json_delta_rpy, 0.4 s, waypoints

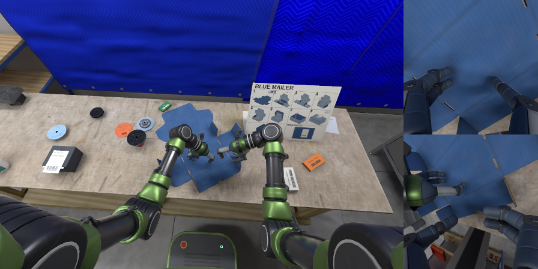R 470 -91 1025, -6 39 -92, 9 -91 -40, 40, tips 0 -29 130, 12 28 131, -12 28 131. L 509 25 922, 4 -8 -100, -22 -97 7, 68, tips 0 44 145, 12 -43 145, -12 -40 145. Base. Head 3 57. Camera 103 3 1792, 54 3 -84, 5 -100 0

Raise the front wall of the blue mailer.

{"right": {"position": {"x": -0.7, "y": 0.4, "z": -0.5}, "thumb": {"thumb_x": 0.0, "thumb_y": -0.4, "thumb_z": 0.1}, "index": {"index_x": 0.0, "index_y": 0.4, "index_z": 0.1}, "middle": {"middle_x": 0.0, "middle_y": -0.2, "middle_z": 0.0}}, "left": {"position": {"x": -0.6, "y": 0.4, "z": -2.3}, "rotation": {"roll": -0.3, "pitch": 0.0, "yaw": -0.1}, "grip": 0.57, "thumb": {"thumb_x": 0.0, "thumb_y": 0.0, "thumb_z": -0.1}, "index": {"index_x": 0.0, "index_y": -0.1, "index_z": 0.5}, "middle": {"middle_x": 0.0, "middle_y": -7.3, "middle_z": -0.2}}, "base": {"forward": 0.2, "left": 0.1, "turn_left": 0.0}}
